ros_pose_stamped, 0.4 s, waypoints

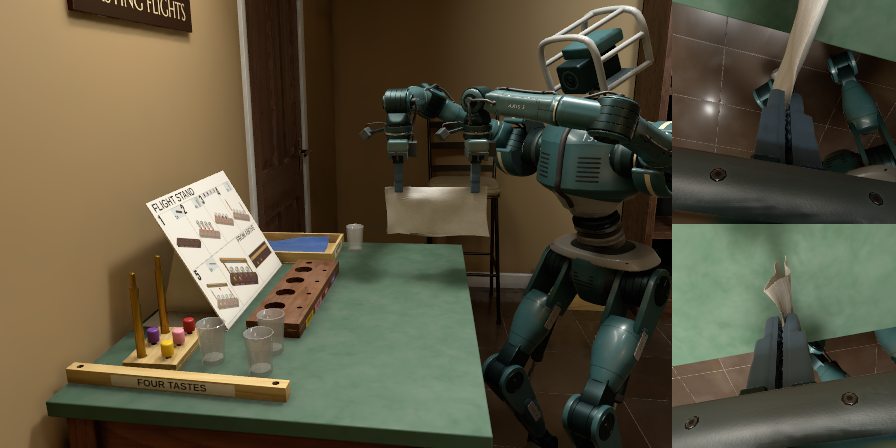R 551 -177 229, -1 1 -100, -68 -74 0, 2. L 420 -47 230, -1 0 -100, -68 -74 1, 2. Base. Camera 1446 885 488, -54 -81 -25, -83 56 -3
right_pose: {position: {x: 0.5513, y: -0.1768, z: 0.2292}, orientation: {x: -0.932, y: 0.364, z: 0.004, w: 0.001}}
right_gripper: {position: 0.0019}
left_pose: {position: {x: 0.4196, y: -0.0475, z: 0.2295}, orientation: {x: 0.932, y: -0.362, z: -0.004, w: 0.002}}
left_gripper: {position: 0.0019}
base: {forward: 0.0000, left: 0.0000, turn_left: 0.000}

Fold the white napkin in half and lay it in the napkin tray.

right_pose: {position: {x: 0.5517, y: -0.1770, z: 0.2285}, orientation: {x: -0.930, y: 0.367, z: 0.004, w: 0.000}}
right_gripper: {position: 0.0008}
left_pose: {position: {x: 0.4202, y: -0.0475, z: 0.2295}, orientation: {x: 0.933, y: -0.359, z: -0.004, w: 0.003}}
left_gripper: {position: 0.0005}
base: {forward: -0.0537, left: -0.0449, turn_left: 0.004}
